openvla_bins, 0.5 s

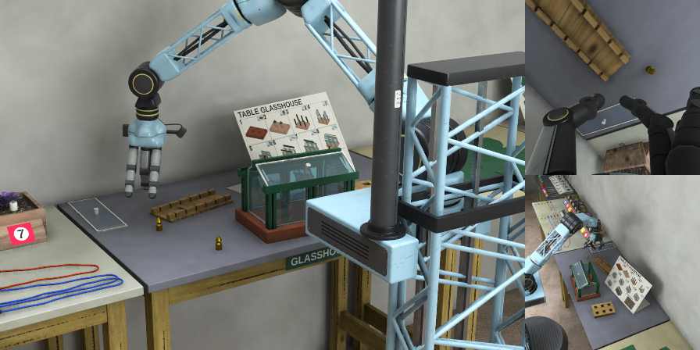R -310 10 2179, -5 92 39, -1 39 -92, 25, tips 0 -26 176, 30 124 157, 0 23 178, -30 125 157. Base. Camera 792, -1 -95 -31

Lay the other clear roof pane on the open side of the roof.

48 140 151 111 129 120 42 128 128 128 128 128 128 128 128 128 128 128 128 128 128 128
